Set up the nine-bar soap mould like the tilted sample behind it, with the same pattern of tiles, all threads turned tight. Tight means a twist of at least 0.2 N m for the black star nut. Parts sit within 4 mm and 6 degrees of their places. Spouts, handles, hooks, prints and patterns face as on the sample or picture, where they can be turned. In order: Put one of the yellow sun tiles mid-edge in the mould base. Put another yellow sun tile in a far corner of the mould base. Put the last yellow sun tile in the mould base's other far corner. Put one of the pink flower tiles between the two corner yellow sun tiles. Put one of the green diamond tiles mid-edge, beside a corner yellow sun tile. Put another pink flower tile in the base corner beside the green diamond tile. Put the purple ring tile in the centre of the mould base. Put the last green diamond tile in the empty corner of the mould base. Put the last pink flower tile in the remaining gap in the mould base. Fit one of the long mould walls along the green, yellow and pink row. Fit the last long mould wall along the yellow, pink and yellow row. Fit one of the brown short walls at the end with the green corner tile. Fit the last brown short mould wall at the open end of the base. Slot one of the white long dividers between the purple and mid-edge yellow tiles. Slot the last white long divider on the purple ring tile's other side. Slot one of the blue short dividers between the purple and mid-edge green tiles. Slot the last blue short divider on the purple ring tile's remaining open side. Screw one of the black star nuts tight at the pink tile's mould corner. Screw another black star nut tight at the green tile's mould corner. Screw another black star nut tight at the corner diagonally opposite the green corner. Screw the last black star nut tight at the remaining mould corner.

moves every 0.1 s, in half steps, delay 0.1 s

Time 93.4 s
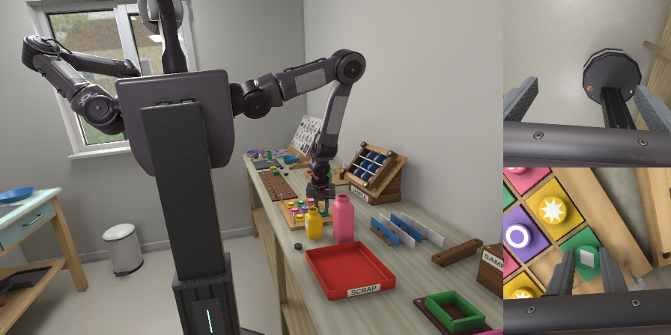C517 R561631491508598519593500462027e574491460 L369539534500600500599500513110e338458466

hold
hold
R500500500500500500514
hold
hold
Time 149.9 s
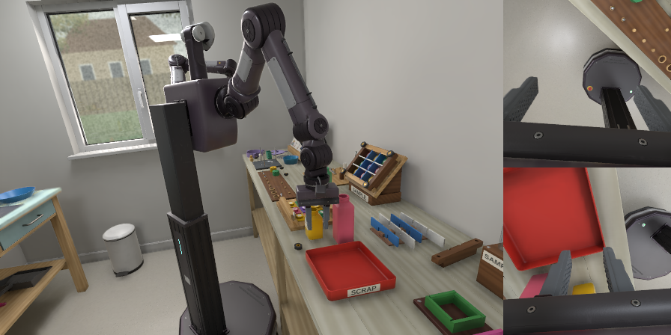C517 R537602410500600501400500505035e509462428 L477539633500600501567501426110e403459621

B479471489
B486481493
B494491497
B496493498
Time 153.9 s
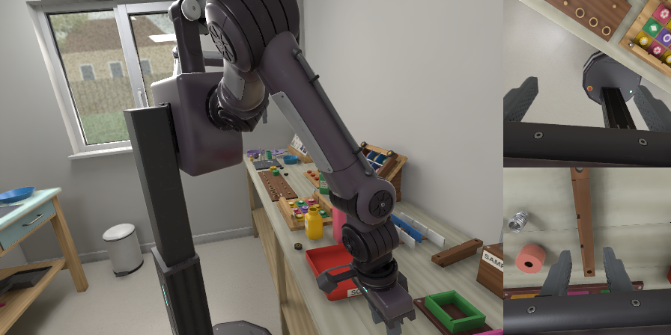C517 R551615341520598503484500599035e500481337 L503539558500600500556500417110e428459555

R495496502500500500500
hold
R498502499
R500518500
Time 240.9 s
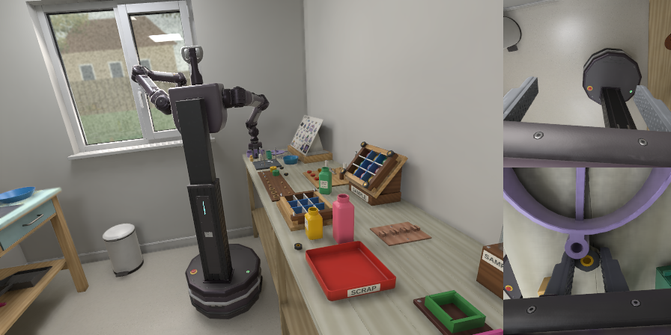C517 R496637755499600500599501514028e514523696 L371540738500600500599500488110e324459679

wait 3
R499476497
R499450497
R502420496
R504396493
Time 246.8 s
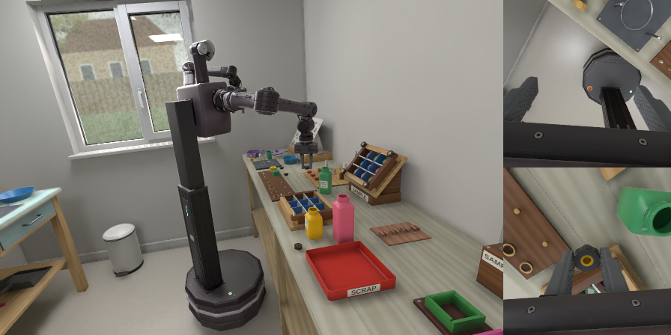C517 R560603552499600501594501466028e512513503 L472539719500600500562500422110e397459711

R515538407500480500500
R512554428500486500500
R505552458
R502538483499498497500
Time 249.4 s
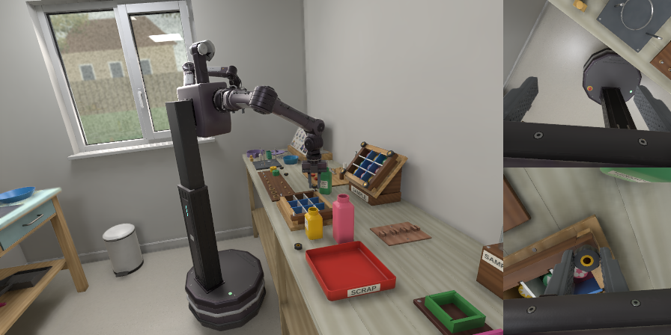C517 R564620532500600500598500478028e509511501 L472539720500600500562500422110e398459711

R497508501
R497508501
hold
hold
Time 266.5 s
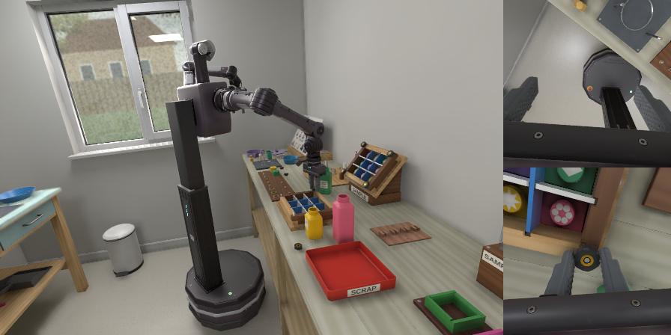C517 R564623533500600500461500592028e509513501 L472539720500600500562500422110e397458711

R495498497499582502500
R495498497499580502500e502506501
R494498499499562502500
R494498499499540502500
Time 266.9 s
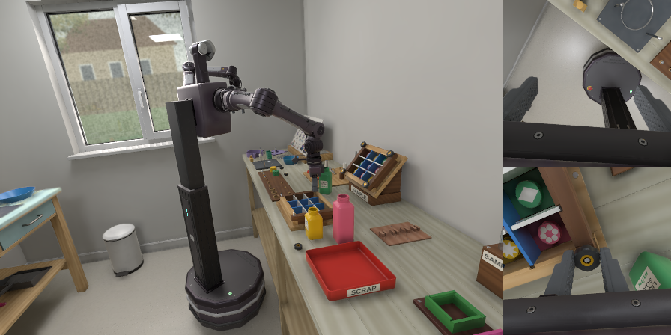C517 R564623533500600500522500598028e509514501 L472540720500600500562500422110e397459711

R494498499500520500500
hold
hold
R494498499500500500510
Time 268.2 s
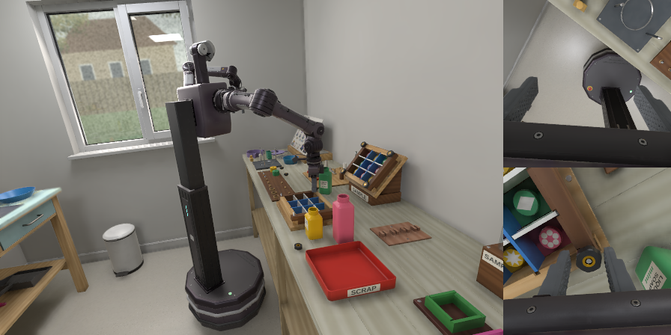C517 R564623532500600500517500599037e509514501 L472539720500600500562500422110e398459711

R496498500500392500500
R497498501500390500500
R497498501500390500500
R499496502500390500500
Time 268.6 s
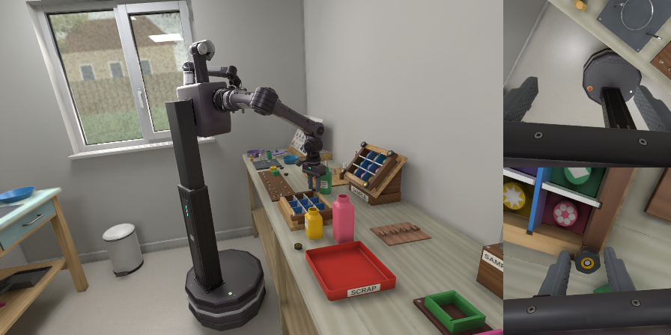C517 R563623532500600500439500579037e510512502 L472539720500600500562500422110e398458711

R497498501500390500500e503502504
R497498501500390500500
R498498499501390498500
R496498498500390500500
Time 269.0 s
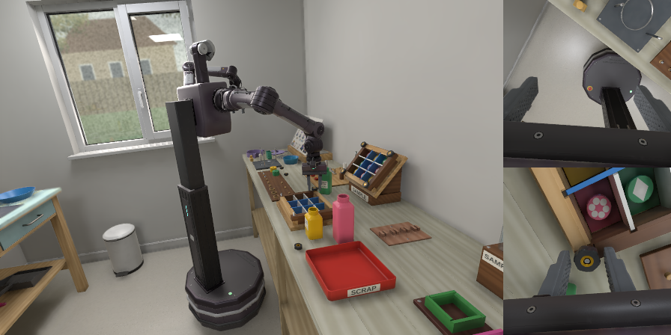C517 R564623533500600500400500508037e510512502 L472539720500600500562500422110e398459711

R497498501500390500500
R499498502500390500500
R497498501500390500500e503500504
R496498500500390500500
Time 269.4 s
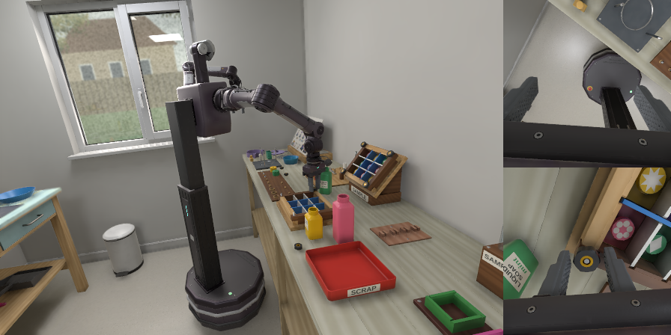C517 R564623533500600500427500432037e511510502 L472539720500600500562500422110e398458711

R496496498500390500500
R496498498502390501500
R497498501502390501500
R499498502501392498500e502502501 Le504498500
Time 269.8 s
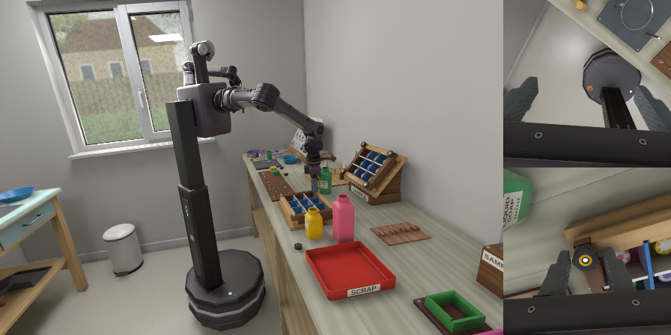C517 R563623532499600500502500400037e512509503 L472539720500600500562500422110e398459711

R499498502501392498500
R498498499500390500500
R496498500500390500500
R497498501500390500500
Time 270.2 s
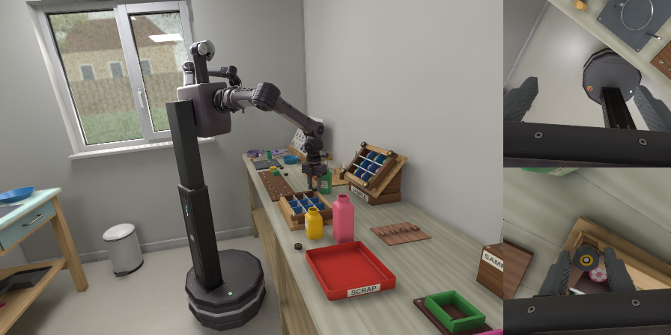C517 R564623532500600500575500434037e512508503 L472539720500600500562500422110e398459711

R497498501500390500500
R497498501500390500500e502502501 Le504498500
R497498501500398500480
R498498499500436500500
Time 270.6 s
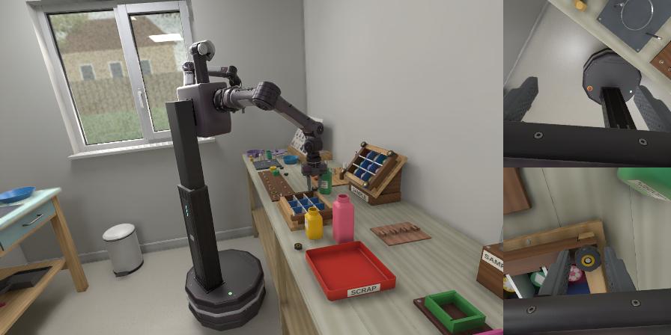C517 R564623533500600500600500510037e512508503 L472539720500600500562500422110e398459711

hold
hold
hold
hold
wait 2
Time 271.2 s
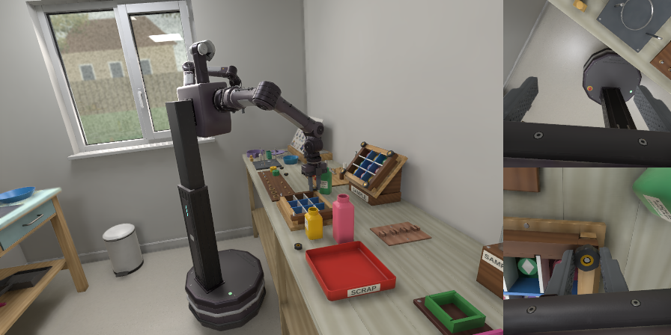C517 R564623532500600500596500528028e512508503 L472539720500600500562500422110e398458711

R496498500500534500500
R496498500500570500500
R496498500500582500500
R496498500500582500500
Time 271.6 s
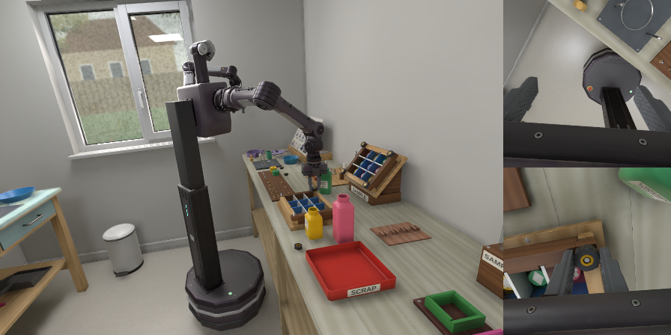C517 R564623532500600500600500495028e512508503 L472539720500600500562500422110e398458711

R496498500500584500500
R497498501501582498500e499508497
R497498501501562498500
R497498501500488500500
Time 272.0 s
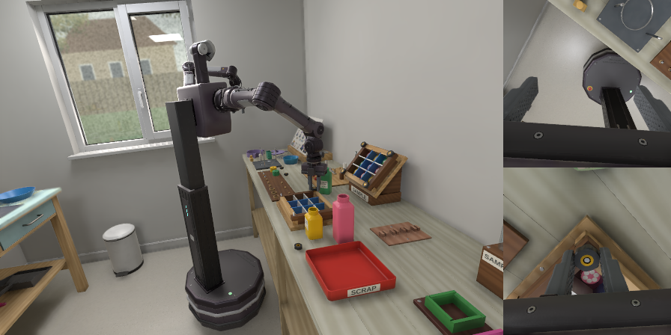C517 R564623532500600500581500442028e512508503 L472540720500600500562500422110e397459711

hold
hold
hold
hold
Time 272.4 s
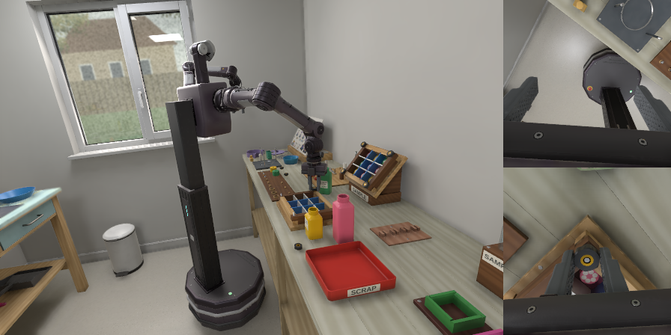C517 R564623532499600500586500449028e512508503 L472539720500600500562500422110e398459710

R497498501500508500500
R497498501500518500500
R497498501500518500500
hold
hold
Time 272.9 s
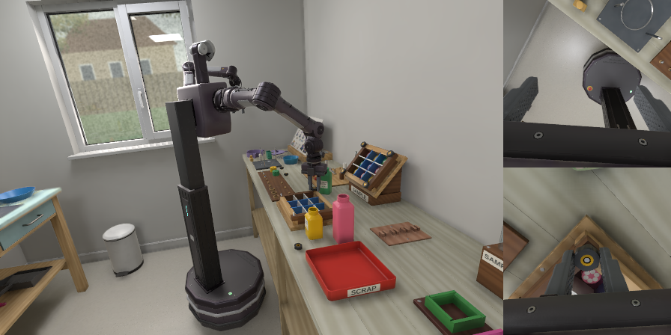C517 R564623532499600500583500444028e512508503 L472539719500600500562500422110e398459710

R497498501500504500514
hold
hold
hold
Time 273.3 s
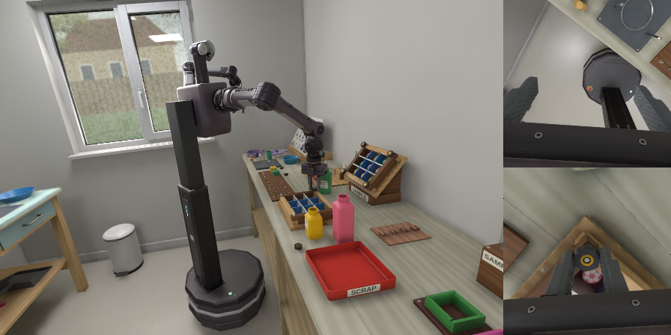C517 R564623532499600500582500443030e512508503 L472539720500600500562500422110e398459710

hold
hold
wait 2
R498476499
R496454503
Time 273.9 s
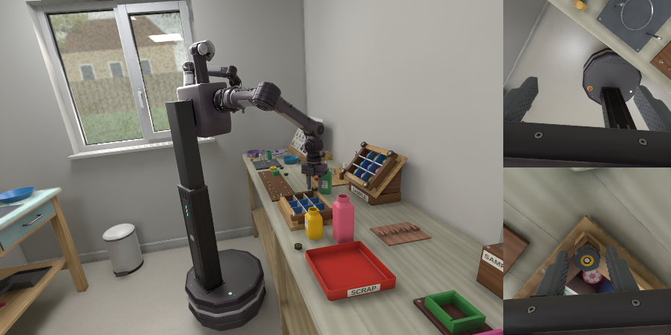C517 R564623533499600500582501442042e512508503 L472539720500600500562500422110e398459710

R492446521501504498500
R488448547500508500500
R484460581500512500500
R481476609500516500500
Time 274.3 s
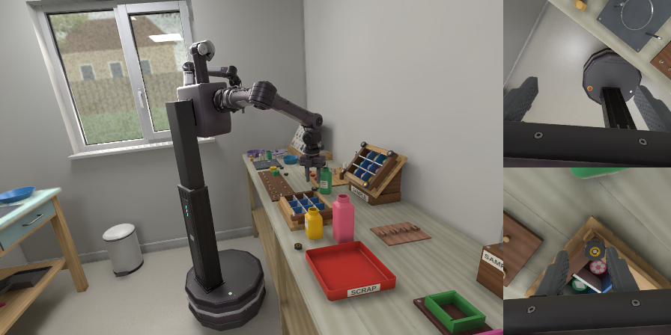C517 R562613537500600500580500440042e509507501 L472539719500600500562500422110e398459710

R478488621500520500500
R477496623500524500500
R475498622500526500500
R475498622500526500500
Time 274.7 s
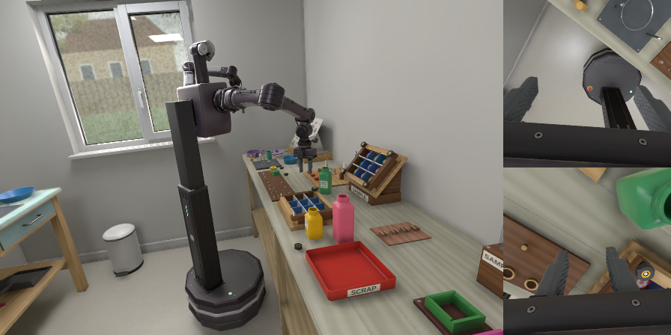C517 R558610563500600500570500429042e519510508 L472540720500600500562500422110e398459710

R475498622500528500500
R475498622500530500500e573516588
R476498624500530500500e567518598
R477498623500530500500e558522603
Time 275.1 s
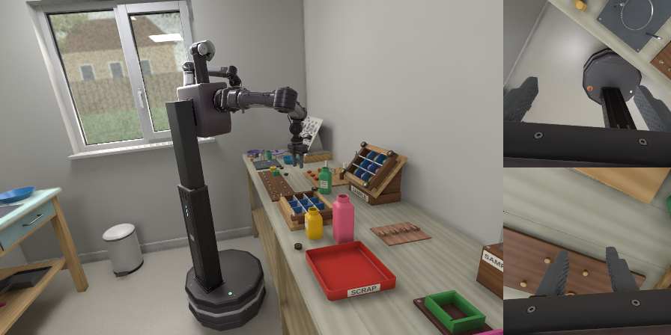C517 R553610589500600500554500416042e534515523 L472539720500600500562500422110e397459710

R473502621500530500500e550520610
R475498622501530498500e543506620
R475496622501530498500e535488627
R475498622500528500500e523488632
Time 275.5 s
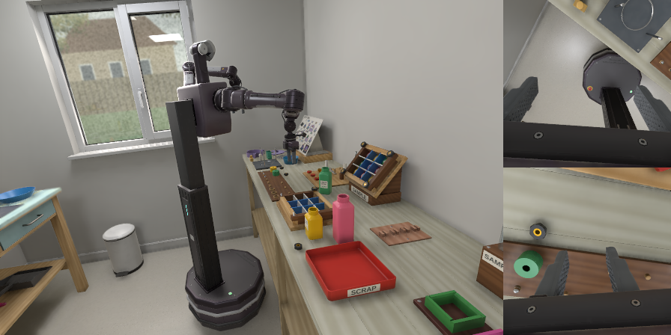C517 R549610617500600500533500406042e545518547 L472540720500600500562500422110e397458711

R478498621500526500500e511484631
R478500621500526500500e497496631
R478506621501524498500e485508624
R475518617501520498500
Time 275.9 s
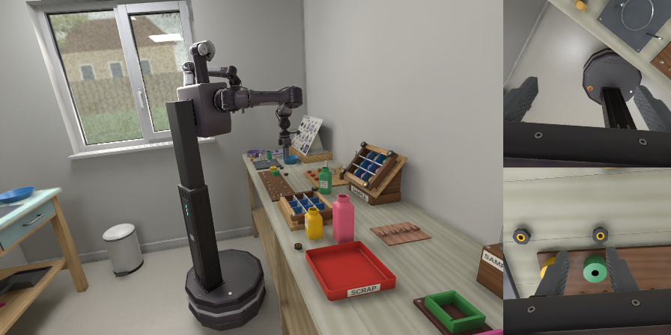C517 R544610644500600499513499401042e548515575 L472540720500600500562500422110e397458710

R479536601502516501500
R482550581502512501500
R489550544
R496540516501502498500
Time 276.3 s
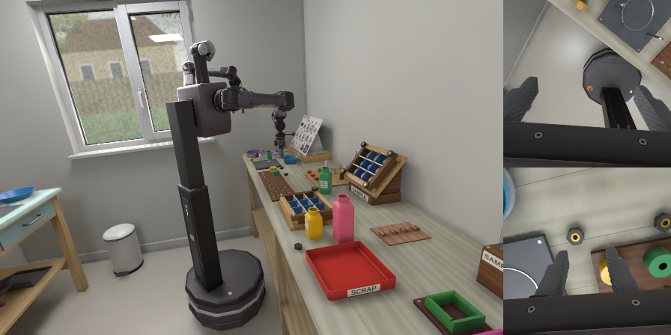C517 R540617667499600499500499400042e541521598 L472540720500600500562500422110e397459710

R500522500
hold
hold
hold
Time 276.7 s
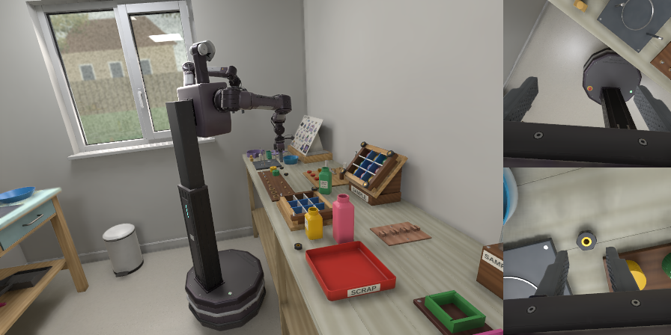C517 R539623669500600499499499400042e539524602 L472539720500600500562500422110e397459710

hold
hold
R500500496
R501500494
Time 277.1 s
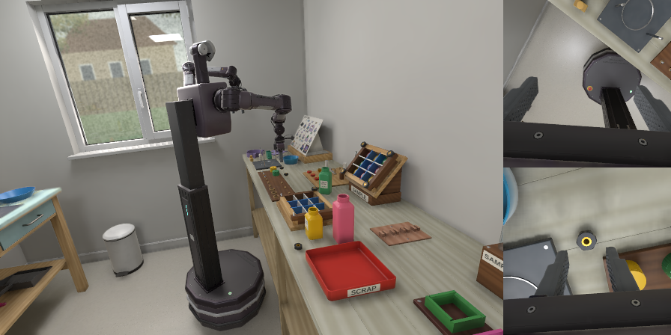C517 R539623669500600499499499400042e539524602 L472540720500600500562500422110e397459710

hold
R500498496
hold
hold
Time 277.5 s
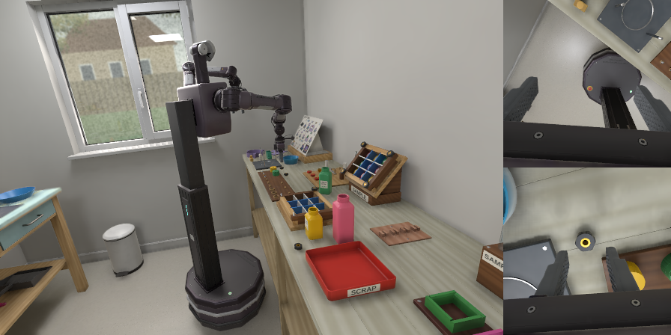C517 R539623669500600499499499400042e539524601 L472540720500600500562500422110e397459710

R498514499502502501500
R497532501
R498548499
R498552499
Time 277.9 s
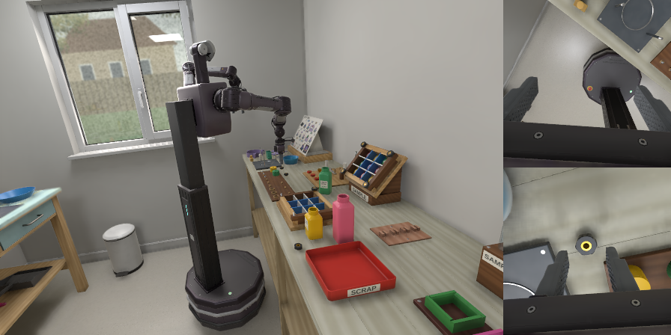C517 R539628669500600500498500400042e539526602 L472540720500600500562500422110e397459710

R500544496
R499528497
R499512497
hold
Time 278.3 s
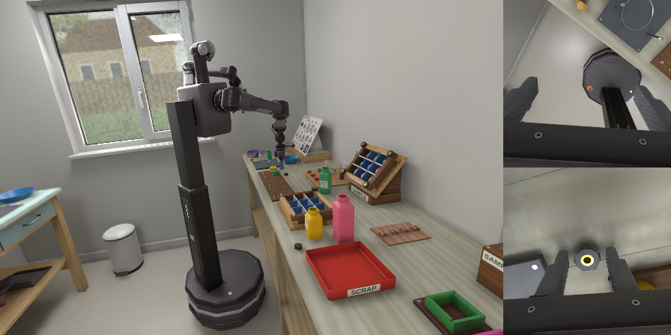C517 R539637669500600500498500400042e536531604 L472540720500600500562500422110e397459710

hold
R500500496500500500475
hold
hold
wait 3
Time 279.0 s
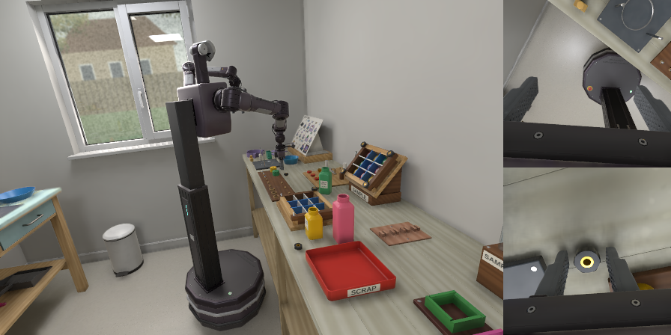C517 R539637669500600500498500400042e536532604 L472540720500600500562500422110e397459710

hold
hold
R499498497
hold
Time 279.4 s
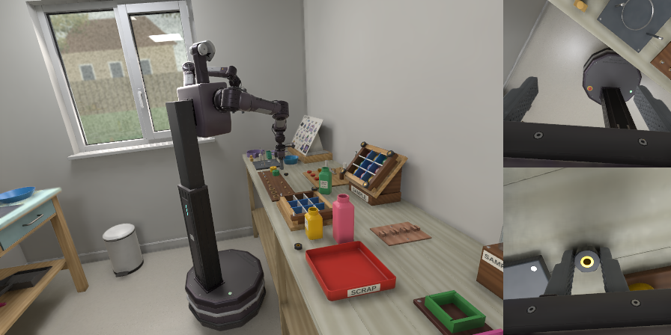C517 R539637669500600500498500400028e536532604 L472540720500600500562500422110e397459710

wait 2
R499476497
R499450497
R499428497
R499416493
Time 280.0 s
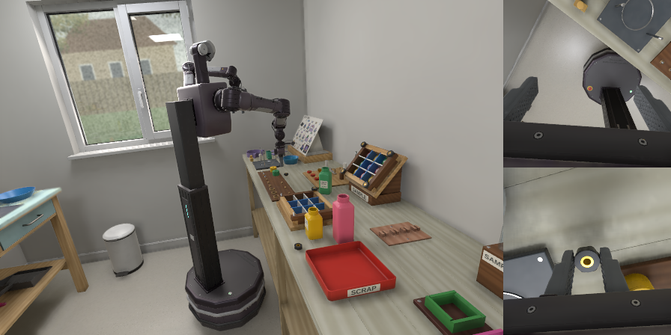C517 R539630669500600500498500400028e537529603 L472540720500600500562500422110e397459710

R504426475500498500500
R507446450500496500500e527466455
R513466415500492500500e533470425
R519480386499486502500
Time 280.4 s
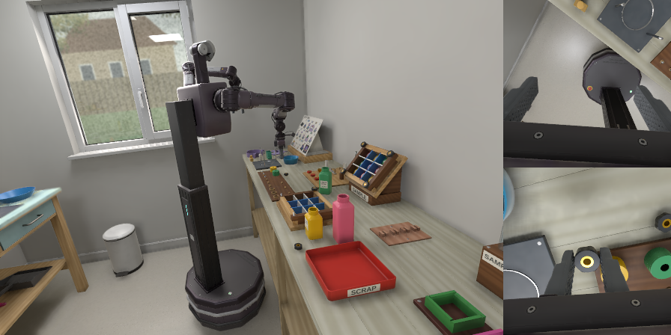C517 R540616662501600500501500400028e543521595 L472540720500600500562500422110e397459710

R520490371499484502500
R520496371500482500500
R519498373500480500500
R520498374500478500500
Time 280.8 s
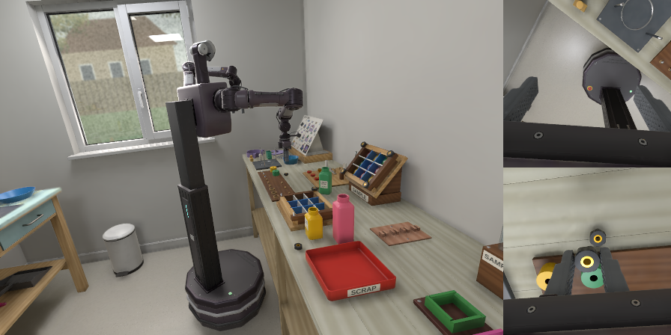C517 R545614635500600501514501401028e548517570 L472539720500600500562500422110e397459710

R520500374499478502500
R519500373497478501500
R519498373498478499500e464484393
R520498374500476500500e454482394
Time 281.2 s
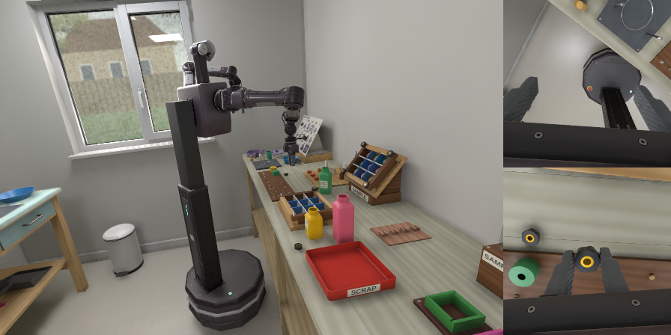C517 R550614607500600500530500405028e545514543 L472539720500600500562500422110e397459710

R520500376500476500500
R518500375500476500500
R519498373500476500500
R518498375500474500500
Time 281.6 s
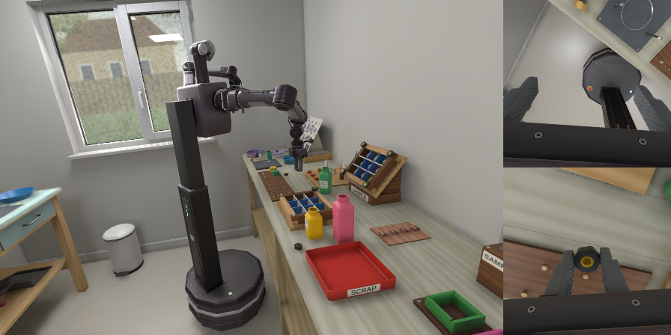C517 R554614580500600501547501412028e532512520 L472539720500600500562500422110e397458711

R520498376498474499500
R520498376498474499500
R520498376500476500500
R520498376500476500500e442498469
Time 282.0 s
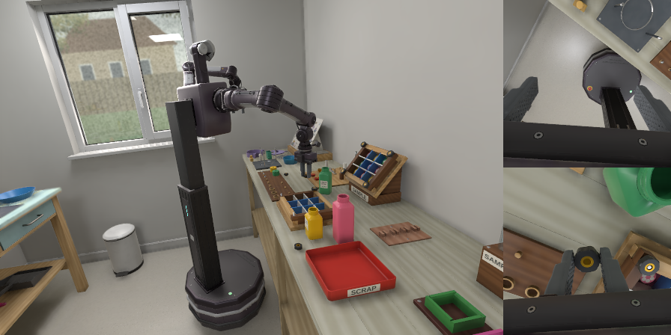C517 R559614552500600500563500422028e516511505 L472539720500600500562500422110e397458711

R518498375498476499500e454500475
R517498377498476499500e464496482
R518498375500478500500e474496489
R520498376500480500500e487496494
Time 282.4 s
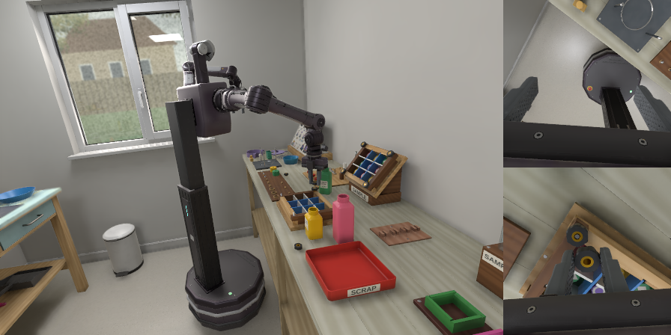C517 R564614524500600500575500434028e504510499 L472539720500600500562500422110e398458711

R520498376498480499500e498494499
R519500377499480497500e506494505
R518502384499484497500e517496506
R516504396498486499500e530502511
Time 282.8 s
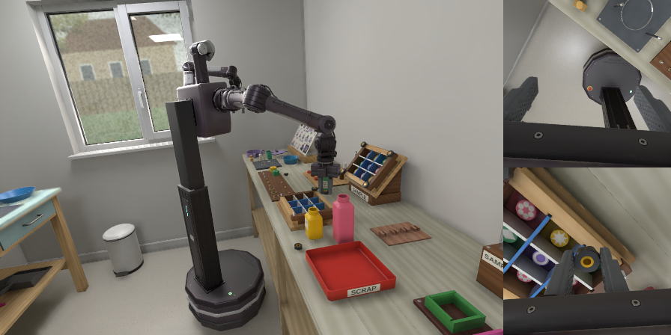C517 R568614497500600500584500446028e503509498 L472539720500600500562500422110e398458711

R509506424500490500500
R506508452500494500500
R502506479
R498500495
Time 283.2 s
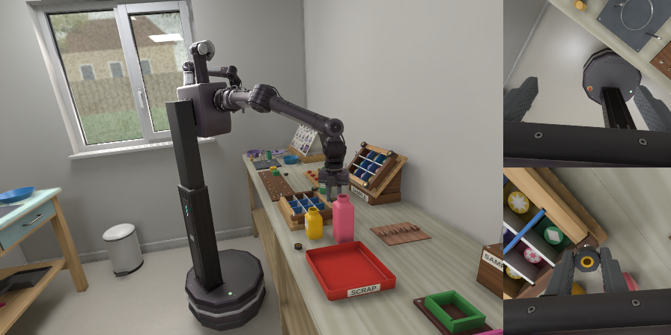C517 R571616482499600501587501451028e508509501 L472539719500600500562500422110e398458711

hold
hold
hold
hold
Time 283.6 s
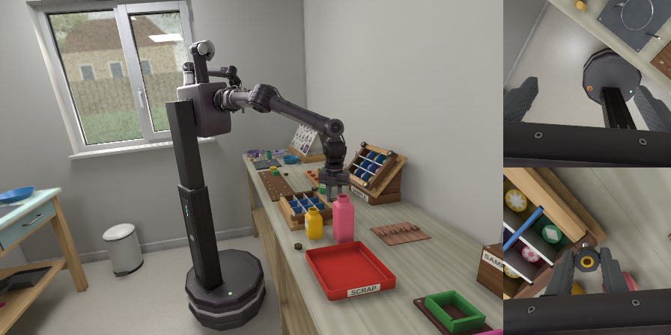C517 R571616482500600500587500451028e509510501 L472539720500600500562500422110e397459711

R496498503
R496498504
hold
hold
hold
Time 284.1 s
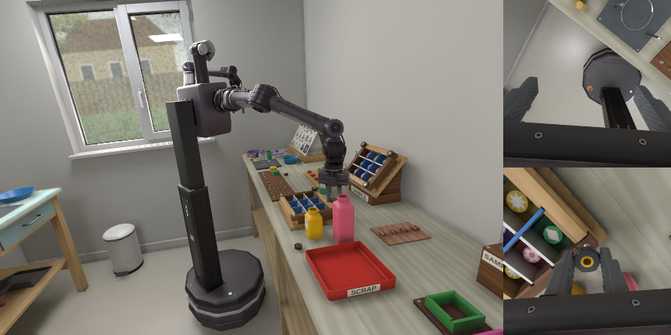C517 R571617482500600500587500451028e508509501 L472539720500600500562500422110e398458711

R497500501
R496502503
R496504503498500499500
R496506503
